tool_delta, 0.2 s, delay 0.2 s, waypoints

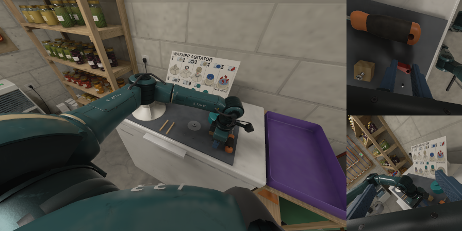R 373 128 140, -52 7 85, 81 36 47, 110. L 194 463 300, 0 100 1, -47 0 -88, 25. Camera 1351, 0 70 72, 100 0 0

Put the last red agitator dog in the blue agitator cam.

R500500500500500499500 L462494445500500470491
